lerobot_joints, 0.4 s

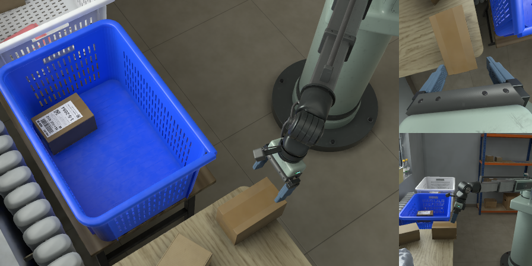R joints -79 96 163 158 -10 -82 -140, 253 848 882, 22 21 -95, 64 -77 -2, 94. Camera 351 1481 2202, 7 -48 -87, -98 -20 3
{"j1.pos": -79.0, "j2.pos": 96.2, "j3.pos": 163.3, "j4.pos": 158.0, "j5.pos": -10.3, "j6.pos": -81.5, "j7.pos": -140.3, "grip.pos": 100}

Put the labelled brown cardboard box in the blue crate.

{"j1.pos": -79.5, "j2.pos": 94.7, "j3.pos": 175.6, "j4.pos": 170.4, "j5.pos": -11.0, "j6.pos": -78.6, "j7.pos": -145.0, "grip.pos": 100}
